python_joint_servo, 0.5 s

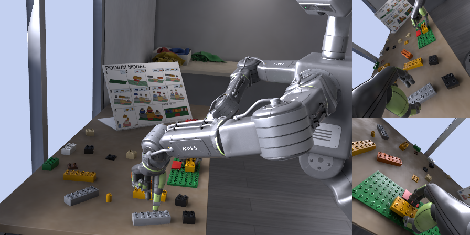R joints 84 25 -110 117 35 -67 90, 421 -4 773, 0 1 -100, 94 34 1, 26, tips 15 26 124, 24 67 125, 6 67 125, -10 42 56, -22 41 51. L joints 55 93 -76 112 112 -40 -48, 366 371 802, 1 -1 -100, -63 77 -1, 45, tips 15 -17 124, 23 -77 126, 7 -77 125, -10 -40 66, -21 -39 59. Torso joints 337. Base. Camera -63 1215 1293, 40 -88 -27, -90 -43 6
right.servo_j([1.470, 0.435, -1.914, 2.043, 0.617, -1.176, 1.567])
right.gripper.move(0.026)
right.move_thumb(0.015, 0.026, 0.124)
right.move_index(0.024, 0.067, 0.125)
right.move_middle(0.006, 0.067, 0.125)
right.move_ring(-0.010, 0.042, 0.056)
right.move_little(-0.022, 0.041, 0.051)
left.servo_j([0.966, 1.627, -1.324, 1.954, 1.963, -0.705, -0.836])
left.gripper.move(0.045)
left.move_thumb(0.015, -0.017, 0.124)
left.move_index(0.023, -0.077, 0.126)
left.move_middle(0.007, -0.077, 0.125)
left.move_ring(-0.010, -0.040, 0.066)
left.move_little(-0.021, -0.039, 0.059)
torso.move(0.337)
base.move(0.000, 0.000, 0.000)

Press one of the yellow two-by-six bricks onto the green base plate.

right.servo_j([1.460, 0.432, -1.926, 2.035, 0.598, -1.169, 1.576])
right.gripper.move(0.011)
right.move_thumb(0.018, 0.059, 0.111)
right.move_index(0.022, 0.049, 0.119)
right.move_middle(0.006, 0.051, 0.119)
right.move_ring(-0.010, 0.043, 0.056)
right.move_little(-0.021, 0.041, 0.051)
left.servo_j([0.966, 1.627, -1.324, 1.954, 1.963, -0.706, -0.836])
left.move_thumb(0.015, -0.017, 0.125)
left.move_index(0.023, -0.076, 0.125)
left.move_middle(0.007, -0.076, 0.125)
left.move_ring(-0.010, -0.041, 0.065)
